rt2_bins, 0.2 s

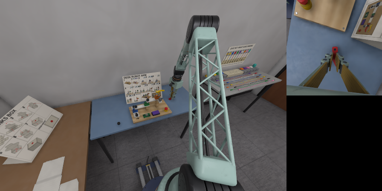R 794 -410 25, 0 0 -100, 99 16 0, 12. Base. Camera 60 184 826, 71 -23 -66, -31 -95 0

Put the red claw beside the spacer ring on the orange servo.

0 128 128 140 128 128 127 255 128 128 128
